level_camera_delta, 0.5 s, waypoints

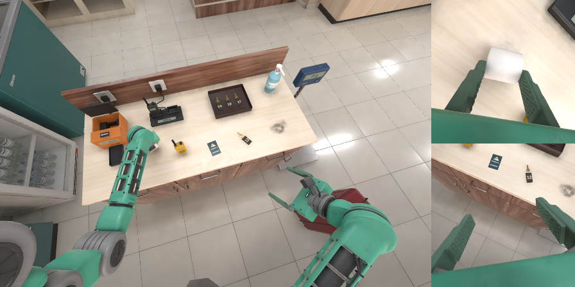R 235 583 86, -39 77 51, 60 -20 77, 104. L -349 815 321, -21 95 24, 76 0 65, 54. Base. Camera 877, 0 93 38, 100 0 0

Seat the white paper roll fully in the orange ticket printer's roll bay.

R500500500 L452399516496520498490 B500500500
